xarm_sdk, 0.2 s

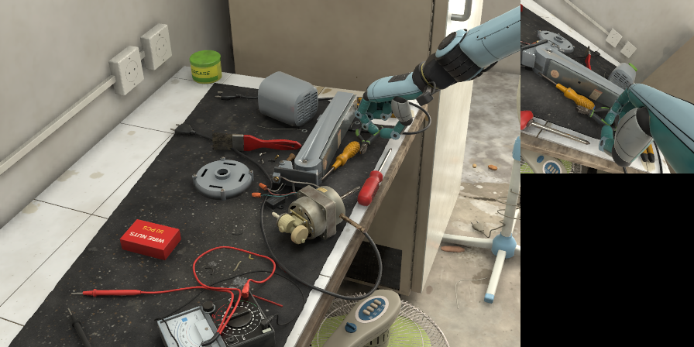R 856 228 22, 11 8 -99, 80 58 14, 0, tips 20 44 128, 22 65 130, 8 54 74, -12 51 66, -26 50 60. Camera -266 855 838, 78 -25 -58, -35 -94 -6
arm.set_servo_cartesian([855.6, 227.7, 21.8, 171.9, -0.2, 125.9])
arm.set_gripper_position(0)
arm.move_thumb(20.2, 43.5, 127.8)
arm.move_index(22.0, 65.3, 130.3)
arm.move_middle(7.5, 53.9, 74.1)
arm.move_ring(-12.1, 51.4, 66.4)
arm.move_little(-26.4, 50.0, 60.3)

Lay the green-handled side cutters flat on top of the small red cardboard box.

arm.set_servo_cartesian([854.2, 233.3, 73.6, 172.0, -0.2, 125.9])
arm.move_thumb(22.2, 52.5, 123.8)
arm.move_index(24.0, 55.3, 124.3)
arm.move_middle(7.5, 54.1, 73.9)
arm.move_ring(-12.2, 51.8, 65.2)
arm.move_little(-26.0, 50.1, 60.0)
